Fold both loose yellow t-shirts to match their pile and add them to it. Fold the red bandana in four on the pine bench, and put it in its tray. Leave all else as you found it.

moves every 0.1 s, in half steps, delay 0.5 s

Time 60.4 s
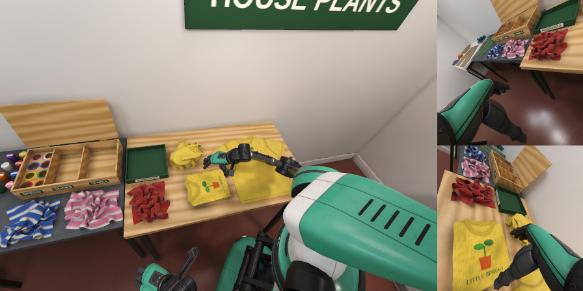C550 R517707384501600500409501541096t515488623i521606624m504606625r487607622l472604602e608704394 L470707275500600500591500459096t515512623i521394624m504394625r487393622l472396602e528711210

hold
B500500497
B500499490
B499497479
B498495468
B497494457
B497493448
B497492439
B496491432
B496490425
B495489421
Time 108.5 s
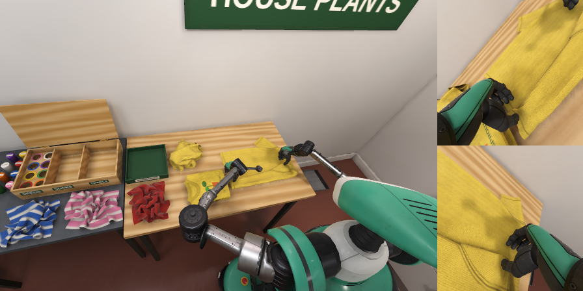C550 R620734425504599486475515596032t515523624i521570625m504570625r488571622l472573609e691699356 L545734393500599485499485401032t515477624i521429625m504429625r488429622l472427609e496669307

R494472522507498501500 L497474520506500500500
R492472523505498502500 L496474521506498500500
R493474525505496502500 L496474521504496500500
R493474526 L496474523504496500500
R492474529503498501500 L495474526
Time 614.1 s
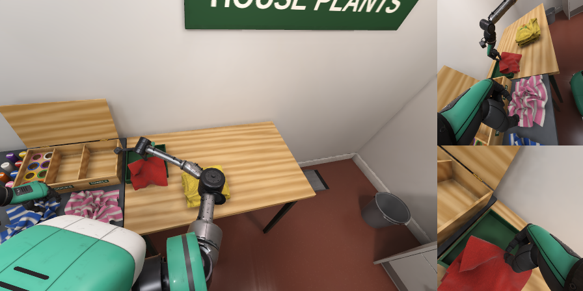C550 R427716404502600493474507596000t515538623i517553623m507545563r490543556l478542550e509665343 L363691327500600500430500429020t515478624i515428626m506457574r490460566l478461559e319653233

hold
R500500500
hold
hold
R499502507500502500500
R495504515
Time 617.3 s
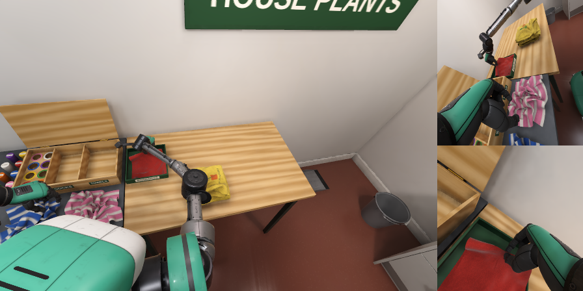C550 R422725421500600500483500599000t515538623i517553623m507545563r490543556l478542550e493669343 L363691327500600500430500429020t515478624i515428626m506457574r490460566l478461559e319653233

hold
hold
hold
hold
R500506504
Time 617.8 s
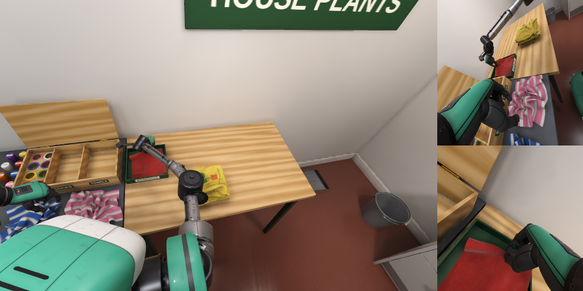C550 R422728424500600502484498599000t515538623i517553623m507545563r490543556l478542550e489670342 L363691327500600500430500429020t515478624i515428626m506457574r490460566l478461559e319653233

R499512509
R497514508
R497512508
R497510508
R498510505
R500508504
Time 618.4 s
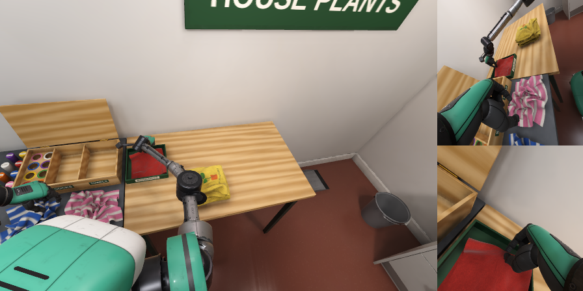C550 R421729426500600504485496599000t515538623i517553623m507545563r490543556l478542550e488671342 L363691327500600500430500429020t515478624i515428626m506457574r490460566l478461559e319653233

R499506503
R499504503
hold
hold
hold
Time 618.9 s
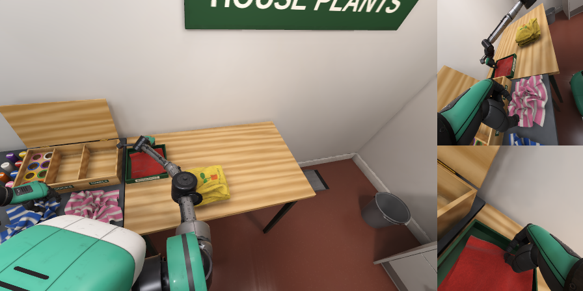C550 R420732428500600504485496599000t515538623i517553623m507545563r490543556l478542550e484671341 L363691327500600500430500429020t515478624i515428626m506457574r490460566l478461559e319653233

hold
Rt501508498
Rt501507498i501494498
R499498498t501506498
R500498496t501503499i501497499m500500502r500499502l500499501
Rt500497501i499504501m499499504r500498505l501498505
R503498497t500492502i499510502m499497508r501496507l501498508
R500498496i498509502m499499509r500498508l501498507
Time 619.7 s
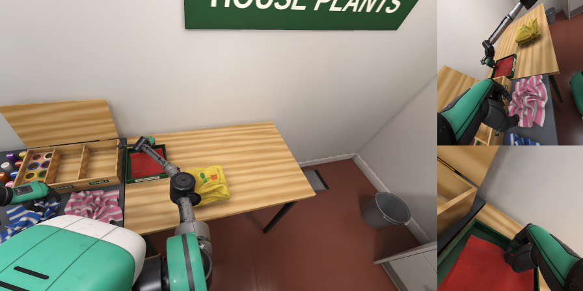C550 R420733428500600504485496599000t515538623i517553623m507545563r490543556l478542550e482672340 L363691327500600500430500429020t515478624i515428626m506457574r490460566l478461559e319653233

R500498496t500491501i499510501
Rt500498500i499502500l500500502
R501498497t500494500i500506500m500500502r500500502
Rr500500501
Rt500496500i500504500
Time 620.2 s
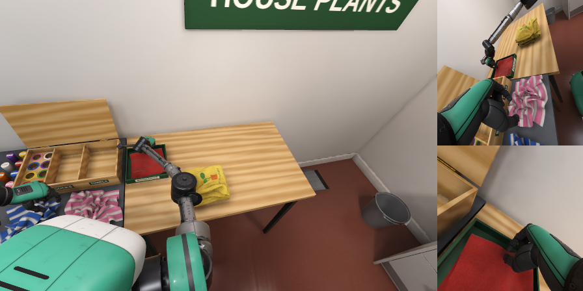C550 R420733427500600504485496599002t515534624i516559625m506543569r490540561l479540556e484672341 L363691327500600500430500429020t515478624i515428626m506457574r490460566l478461559e319653233

hold
hold
hold
hold
hold
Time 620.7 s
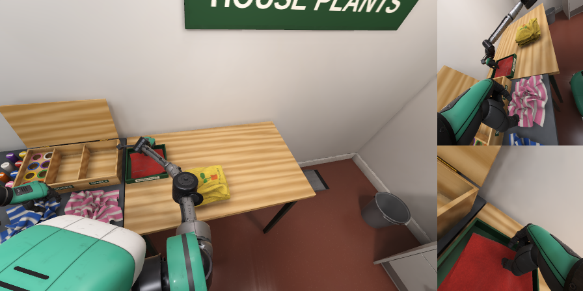C550 R420733427500600504485496599015t515526625i516568626m506543574r490540566l478539560e485672341 L363691327500600500430500429020t515478624i515428626m506457574r490460566l478461559e319653233

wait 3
R500492500e501490504
R500484500
R502480499
R501480497
R499478498
R499478498
R501478497
R501478497
R501478497
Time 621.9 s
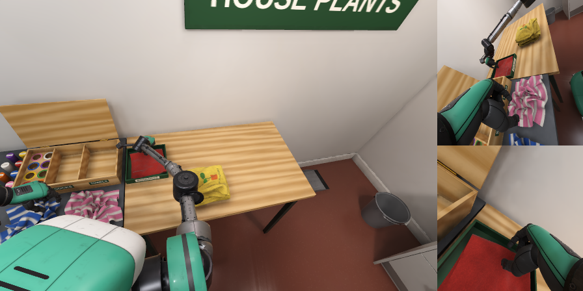C550 R421730427500600504485496599015t515525625i516568625m506543574r490540566l478539560e486670342 L363691327500600500430500429020t515478624i515428626m506457574r490460566l478461559e319653233

R501476497t500499500i499501500
R503474497498496501500
R504474494498494501500t500498500i500502500
R505476491498494501500i500502500
R506474489500492500500t500498500i500502500
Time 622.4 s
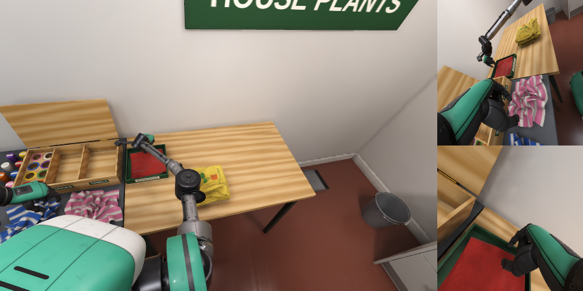C550 R420725426500600504485496599015t515525625i516568625m506543574r490540566l478539560e487668342 L363691327500600500430500429020t515478624i515428626m506457574r490460566l478461559e319653233

R510474487499492498500
R513472484499492498500t500498500i500502500
R512472482498494501500
R515472479498494501500t500498500i500502500e536484503
R519472477497492499500t500498500
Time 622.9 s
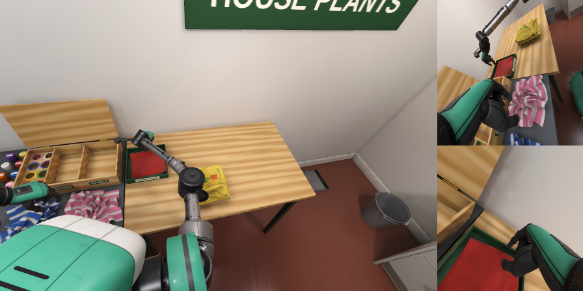C550 R421719425499600503482497598018t515524625i515569625m506543574r490540566l478539560e491666343 L363691327500600500430500429020t515478624i515428626m506457574r490460566l478461559e319653233

R520470475499492498500t500498500i499502500
R521470472498492501500
R522470470498494501500t501498500i500502500
R523470467498494501500t500498500i500502500
R524468464497492499500
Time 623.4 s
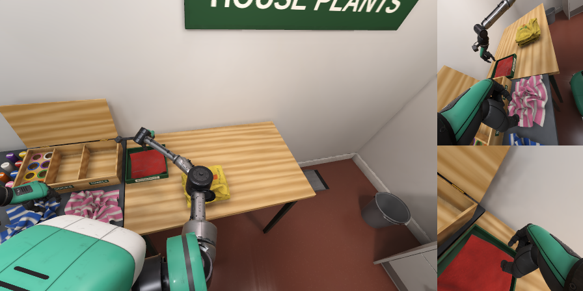C550 R424712421499600503476497597021t515522625i515572625m506543574r490540566l478539560e499664344 L363691327500600500430500429020t515478624i515428626m506457574r490460566l478461559e319653233

R526468464497492499500t500498500i500502500
R528466463499492498500t500498500i500502500
R530466462500492500500t500498500
R531466459498492501500t500498500i500502500
R533466459497494499500t500498500
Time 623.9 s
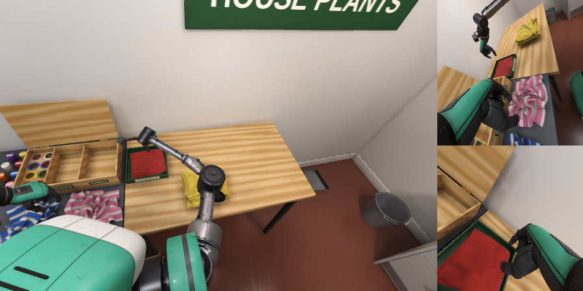C550 R429705414499600502470498595025t515519624i515574626m506543574r490540566l478539560e509661343 L363691327500600500430500429020t515478624i515428626m506457574r490460566l478461559e319653233

R532464457497494499500t500498500i500502500e543482485
R532462457497492499500t500498500e546480481
R532466457497492499500
R521478472
R508492488
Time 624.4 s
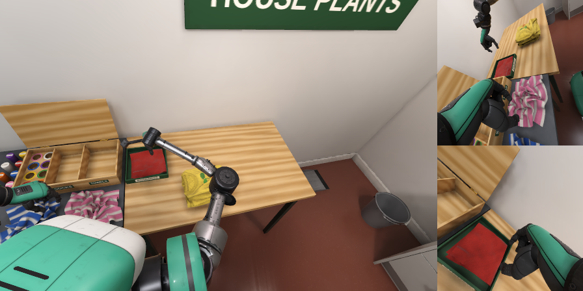C550 R437697404500600502463498593029t515517624i515577626m506543574r490540566l478539560e521659341 L363691327500600500430500429020t515478624i515428626m506457574r490460566l478461559e319653233

hold
hold
hold
R501496491501496502500t500498500i500503500 L501496497t500503500i500497500
R502492484503494503500 L501494497502498499500i500498500
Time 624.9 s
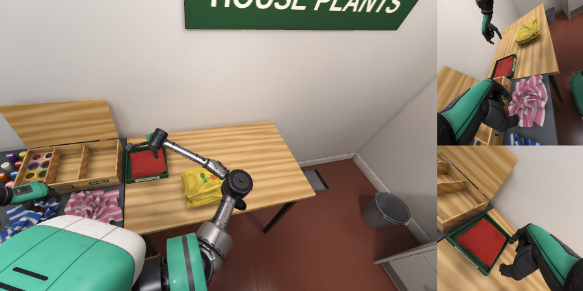C550 R444688394500600501458499591032t515514624i515579626m506543574r490540566l478539560e531656337 L363691327500600500430500429020t515478624i515428626m506457574r490460566l478461559e319653233

R502490478505492502500t500495500i500505500 L501492497502496499500t500506500i500495500
R500488474505492502500t500498500i500502500 L503490497501496497500t500502500i500499500
R501486470503492503500t500495500i500504500 L503490497501496497500t500506500i500494500
R502486467503492503500t501497500i500502500 L501490497t500501500i500499500
R501484465503492503500t501495500i500505500 L501488497502498499500t501506500i500493500
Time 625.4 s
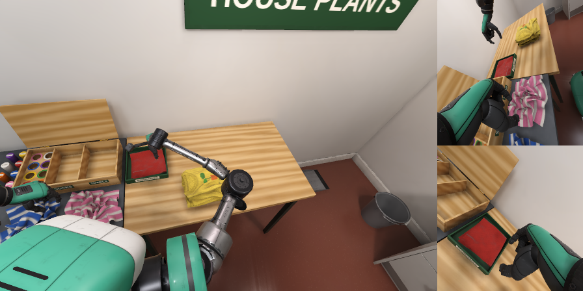C550 R444688393500600500457500590032t515514624i515579626m506543574r490540566l478539560e531656336 L363691327500600500430500429021t515478624i515428626m506457574r490460566l478461559e319653233

R501484465503492503500t500497500i500502500 L503488497502496499500t501501500i500499500
R500482463503492503500t500495500i500505500 L502488495502496499500t500507500i500494500
R501482461503492503500t500497500i500503500 L502488495502498499500t500502500i500499500
R501482459503490503500t500495500i500505500 L503486497501498497500t500507500i500493500
R501482461503490503500 L503486497501496497500t500502500i500498500
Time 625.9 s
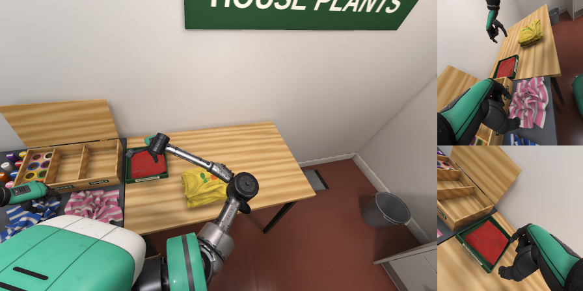C550 R444685387497600504451495587040t515509625i515585626m506543574r490540566l478539560e536656334 L363689327501600501432502427030t515484624i515422626m506456574r490460566l478461559e319652231

R501482461503492503500t500495500i500505500 L503486497502496499500t500507500i500493500
R501482461503492503500 L502486495502496499500t500503500i500497500
R501482459503492503500t500495500i500504500 L503486497t500508500i500492500
R500482461503492503500i500503500 L503488497501498497500t500504500i500497500
R500484461503492503500t500496500i500504500e513486488 L503488497502498499500t500508500i500492500
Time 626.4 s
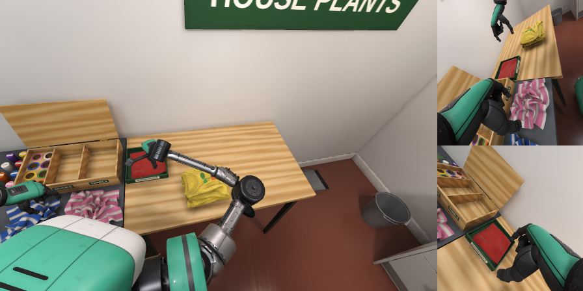C550 R444681377494600507445491583048t515503625i515590626m506543574r490540566l478539560e541655331 L364686326502600503434504425038t515489625i515417626m506456574r490460566l478461559e319651229

R500484463503492503500t500497500i500503500 L502488495502496499500t500504500i500496500
R501484465503492503500t500496500i500503500 L502488495502496499500t500508500i500492500
R502486467503490503500i500502499 L503488497503496497500t500504500i500497500
R501488470503492503500t500497499i500503499 L503490497t500507499i500494499
R501488471503492503500t500497499i500505498 L503490497502498499500t500503499
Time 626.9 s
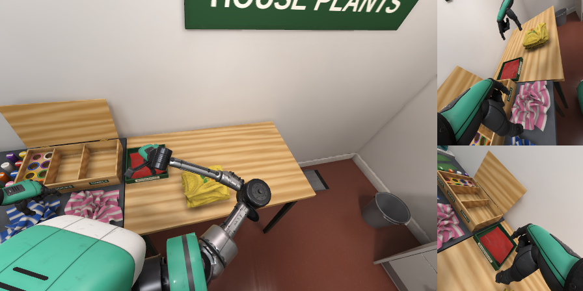C550 R444676368491599510440486579059t515496625i515597626m506543574r490540566l478539560e545654328 L365682325504600504436505423050t515498625i515408626m506456574r490460566l478461559e319651228

R501488476503492503500t500496499i500507498 L501492497502496499500t500506498i500495498
R501490480503492503500 L502494499t500504499
R499496487503494501500 L502496499
R500498496
hold
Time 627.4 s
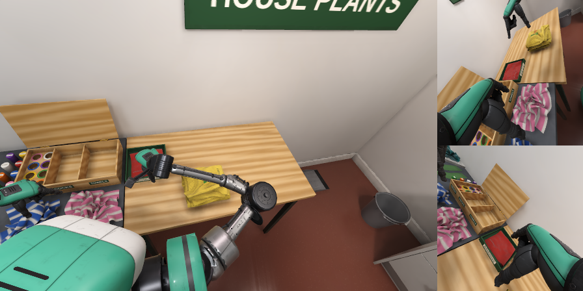C550 R444673359488598513434482573064t515492624i515599626m506543574r490540566l478539560e548652324 L365680324505600506438508422063t515506625i515400625m506456574r490460566l478461559e320650226

hold
hold
hold
hold
hold
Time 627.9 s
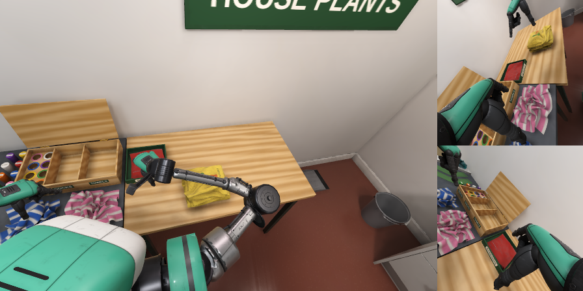C550 R444671355485598515431479569072t515488623i515606624m506543574r490540566l478539560e550652323 L366678324505600507440509421070t515513623i515399625m506456574r490460566l478461559e320650225

hold
hold
hold
hold
hold
